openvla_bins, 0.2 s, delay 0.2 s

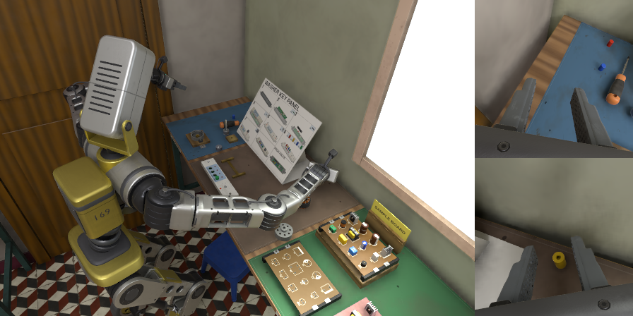R 364 47 1316, 42 -6 91, 87 32 -38, 39. L -271 -345 1553, 59 10 80, 67 48 -56, 40. Base. Camera 932, 0 -77 -64

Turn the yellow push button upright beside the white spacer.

129 131 131 128 128 128 82 128 128 128 128 128 128 92 128 128 128
